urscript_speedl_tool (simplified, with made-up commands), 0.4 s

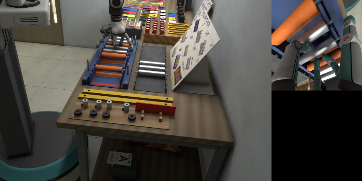R -73 570 1262, 1 100 6, 9 -6 99, 35, tips 0 -28 146, 100 -32 140, 13 20 145, -13 20 146, -90 -29 145. Base. Camera 1425, 3 56 83, 100 -6 0

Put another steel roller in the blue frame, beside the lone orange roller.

speedl(in_tool([-0.074, -0.033, -0.120, 0.09, 0.00, 0.00]), a=5)
rq_move(195)
set_thumb([0.000, 0.006, -0.001])
set_index([0.016, -0.005, -0.012])
set_middle([0.004, 0.003, 0.002])
set_ring([-0.005, 0.003, 0.002])
set_little([-0.035, -0.011, -0.021])
set_base([0.000, 0.000, 0.000])
